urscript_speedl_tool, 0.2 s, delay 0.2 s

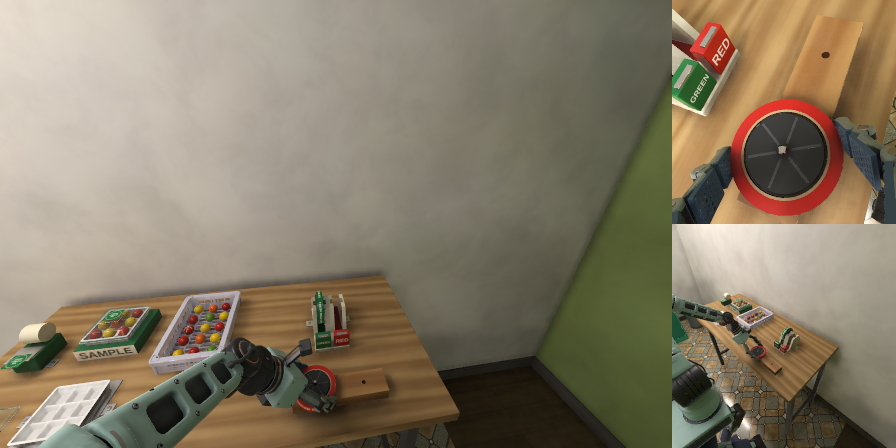R -51 607 386, 42 81 41, 69 1 -73, 100. Base. Camera 1509, 0 41 91, 100 0 0

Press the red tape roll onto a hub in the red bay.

speedl(in_tool([-0.003, 0.001, 0.002, 0.00, 0.00, 0.00]), a=5)
rq_move(93)
set_base([0.000, 0.000, 0.00])
